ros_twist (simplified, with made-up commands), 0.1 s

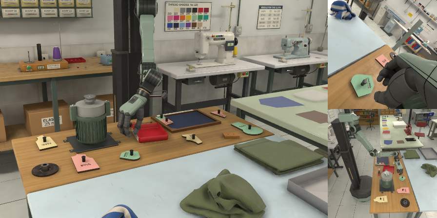R 641 -383 101, 1 -6 -100, 17 -98 6, 26, tips 19 34 149, 31 78 150, 8 79 150, -13 49 80. Base. Camera 1879 -995 679, -80 50 -32, 53 85 2

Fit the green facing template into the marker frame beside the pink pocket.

twist: {linear: {x: 0.048, y: -0.073, z: 0.003}, angular: {x: 0.00, y: 0.00, z: 0.00}}
gripper: {position: 0.025}
thumb: {thumb_x: 0.000, thumb_y: 0.000, thumb_z: 0.000}
index: {index_x: 0.000, index_y: 0.000, index_z: 0.000}
middle: {middle_x: 0.000, middle_y: 0.000, middle_z: 0.000}
ring: {ring_x: 0.000, ring_y: 0.000, ring_z: 0.000}
cmd_vel: {linear: {x: 0.000, y: 0.000}, angular: {z: 0.00}}
